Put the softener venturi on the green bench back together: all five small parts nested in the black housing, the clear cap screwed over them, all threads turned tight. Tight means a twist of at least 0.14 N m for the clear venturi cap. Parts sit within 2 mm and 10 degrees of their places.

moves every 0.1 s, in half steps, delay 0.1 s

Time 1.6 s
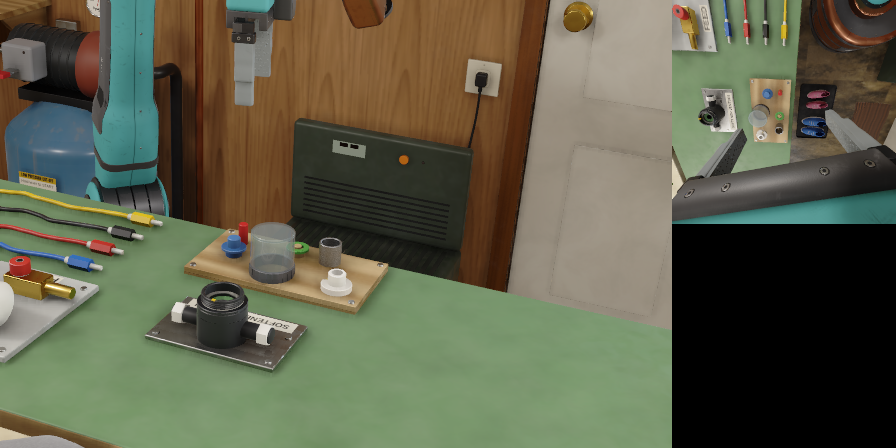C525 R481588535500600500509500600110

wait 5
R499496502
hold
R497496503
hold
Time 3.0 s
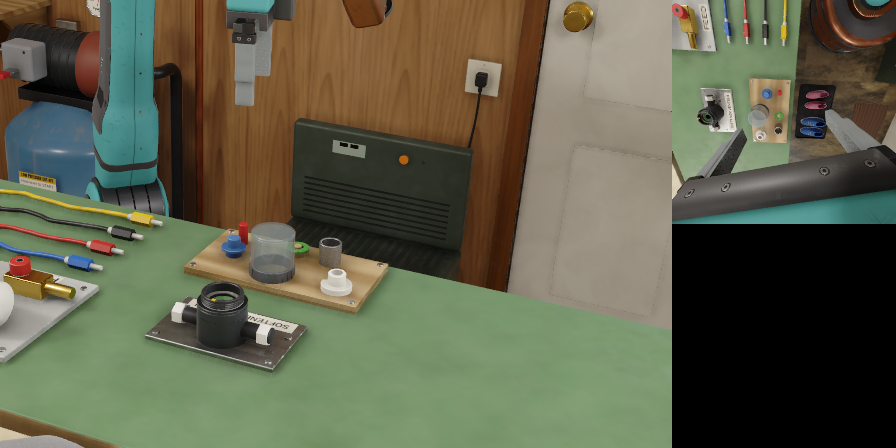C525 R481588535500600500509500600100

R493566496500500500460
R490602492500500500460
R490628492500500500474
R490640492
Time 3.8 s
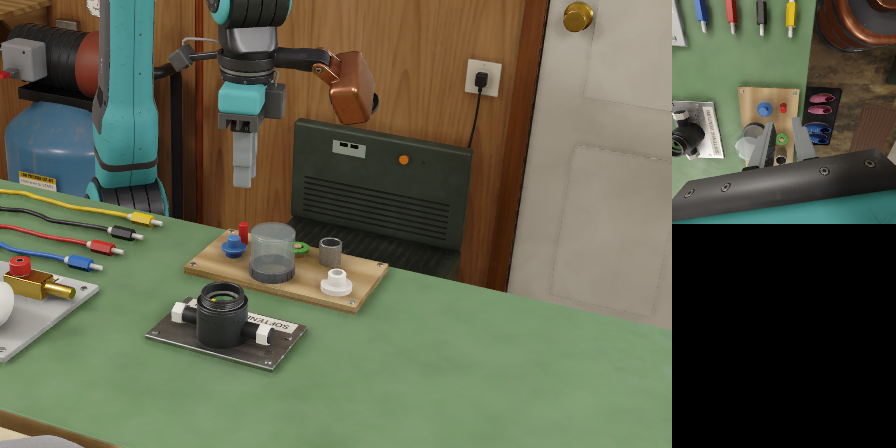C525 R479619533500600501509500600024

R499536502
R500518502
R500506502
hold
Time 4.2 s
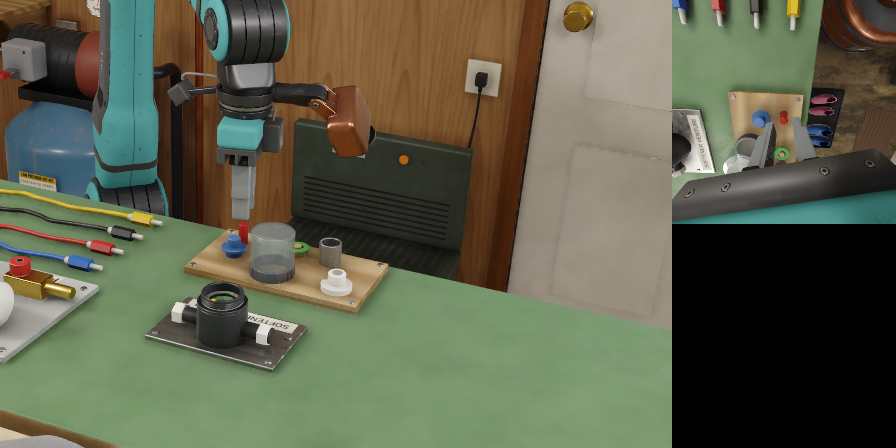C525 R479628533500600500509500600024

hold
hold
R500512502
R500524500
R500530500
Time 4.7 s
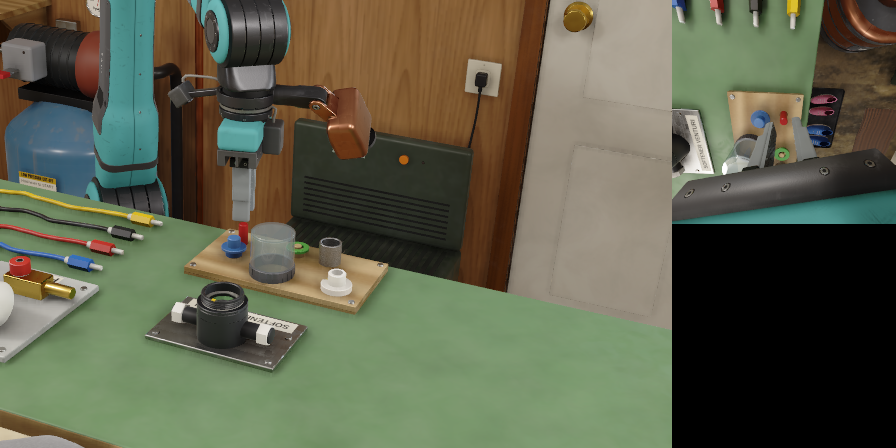C525 R479629533500600500509500600024

R500524500
R499514502
hold
R499500502498500499500
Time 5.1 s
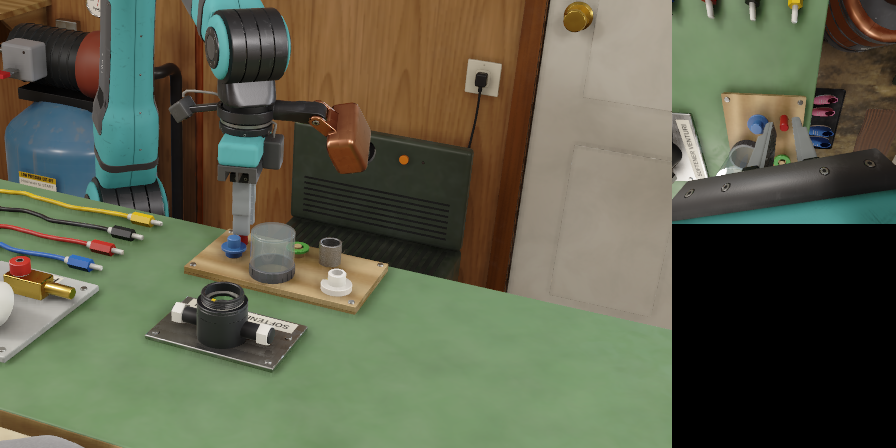C525 R479633533500600500509500600024

hold
hold
R500498502500500500500
hold
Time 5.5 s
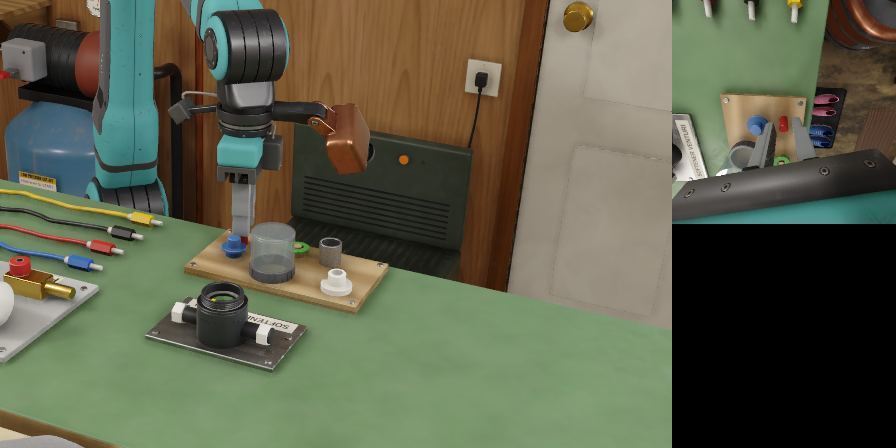C525 R479633533500600499509501600024

R500498502500500500476
hold
hold
hold
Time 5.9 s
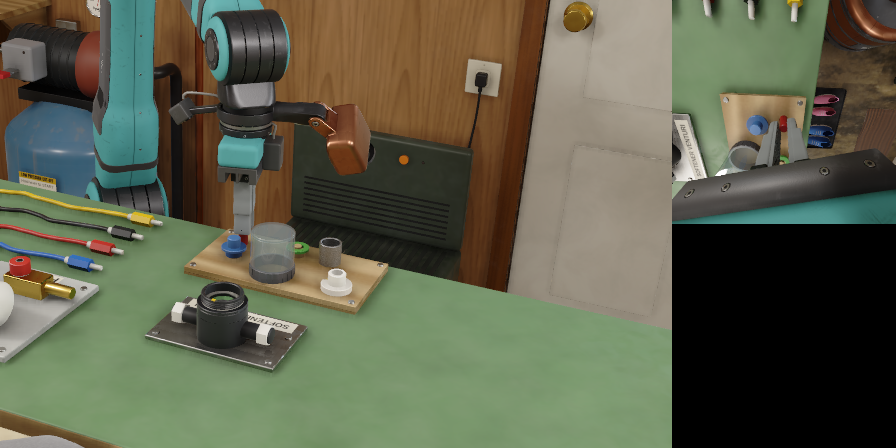C525 R479633533500600500509500600011

R498494500
R498478500
R500456498
R499432480
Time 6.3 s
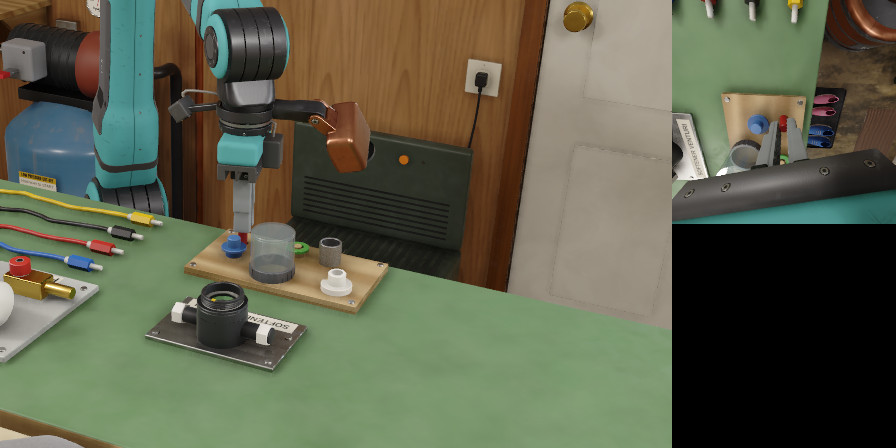C525 R479631533500600500509500600011

R498418453
R496420412
R496430379
R496448354
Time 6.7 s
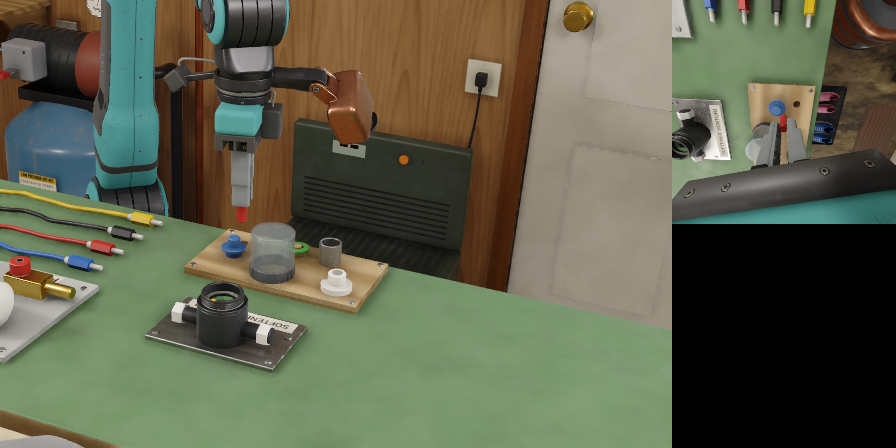C525 R479618521500600500509500600011

R495462342
R496476338
R494488338
R495506353
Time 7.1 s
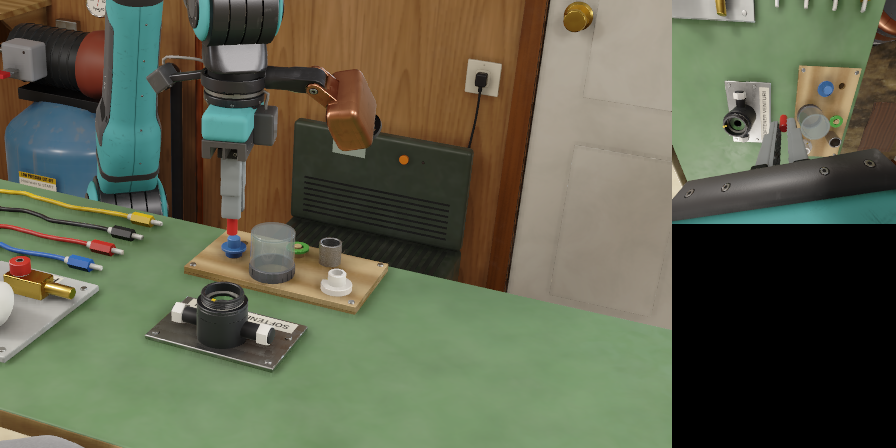C525 R478613498500600500509500600011

R495522373
R496536419
R498540459
R499532488
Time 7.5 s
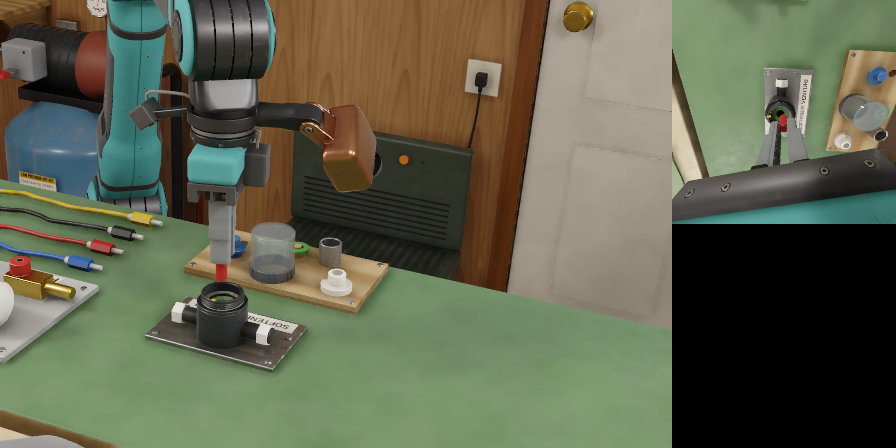C525 R478617479500600500509500600011

R500520500500500500500
R500510500
hold
hold
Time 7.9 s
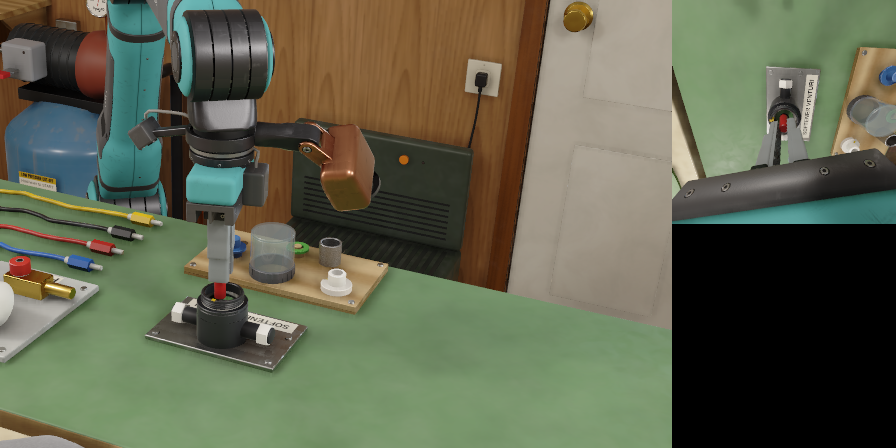C525 R478621478500600500509500600011

hold
R503500503
R505502503
R505506503
R502510501
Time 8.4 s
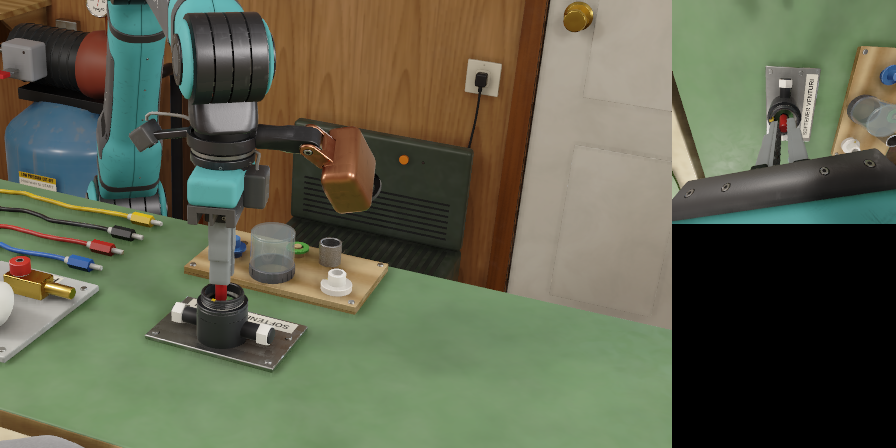C525 R478622478500600500509500600011

R500512502
R500514502
R500514502
R500518502
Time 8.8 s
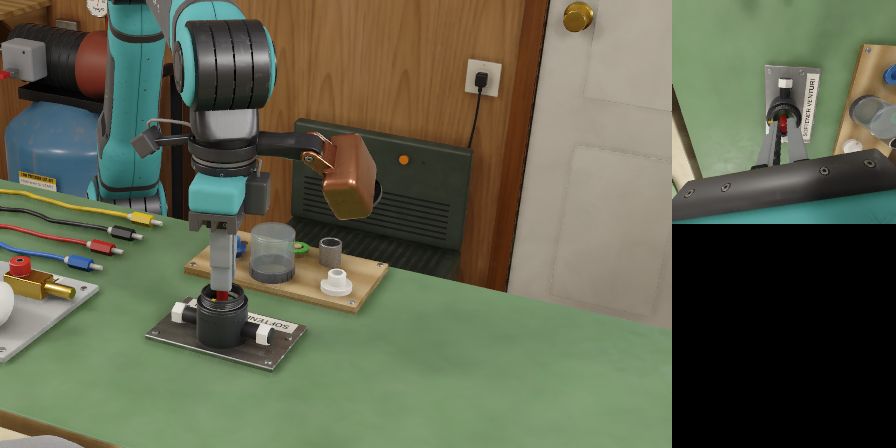C525 R478624478500600500509500600011

R500518502
R500520502
R500520502
R500518502
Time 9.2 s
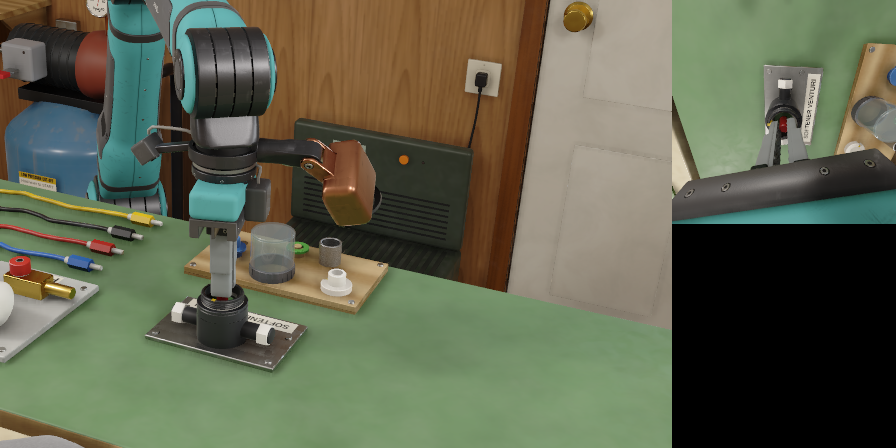C525 R478625478500600500509500600011

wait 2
R500510502
R500504502
R500500502
R500496502
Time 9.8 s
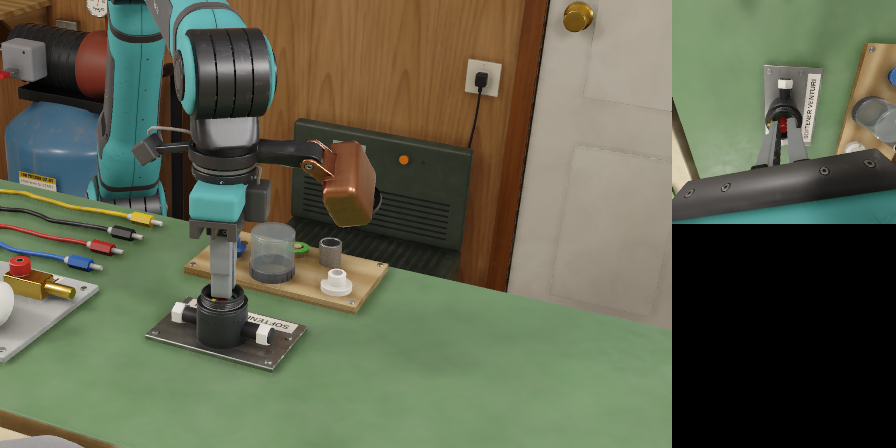C525 R478625478500600500509500600011

hold
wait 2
R500496502498500500528
hold
R499496502
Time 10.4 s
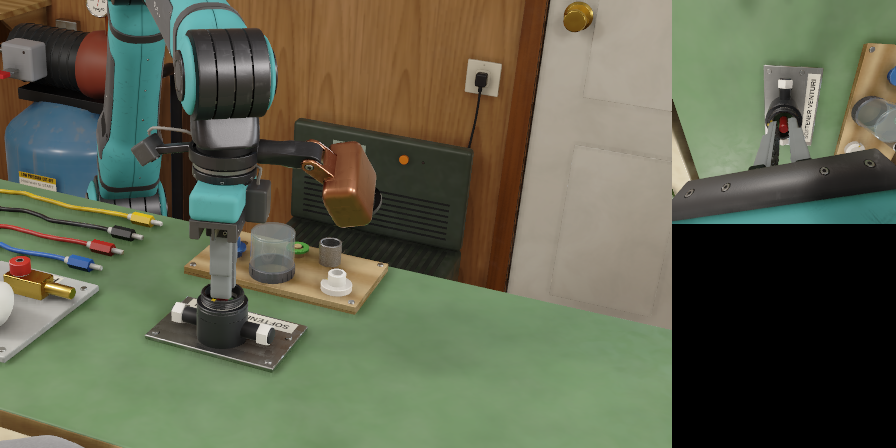C525 R478625478500600500509500600025

R499496502
hold
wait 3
R500488502
R501470504
